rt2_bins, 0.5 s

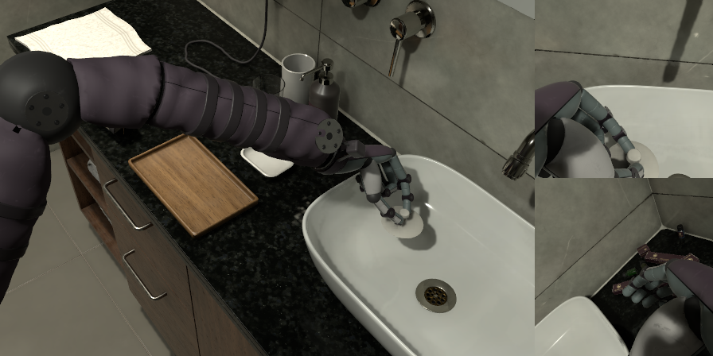R 597 -257 260, 56 63 -53, 60 -76 -27, 114, tips 15 -24 137, 21 109 141, 4 109 141, -13 110 136, -28 111 118. L 735 91 140, 16 -64 -75, -97 -26 1, 2, tips 15 -29 140, 15 -55 140, 7 -36 71, -9 -34 62, -22 -34 56. Camera 165 -302 894, 42 55 -72, 80 -60 0

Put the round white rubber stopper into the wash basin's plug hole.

0 128 128 128 128 128 128 0 128 128 128 128 128 128 128 128 128 128 128 128 128 128 128 128 90 103 129 127 128 255 128 128 128 128 128 128 128 128 128 128 128 128 128 128 128
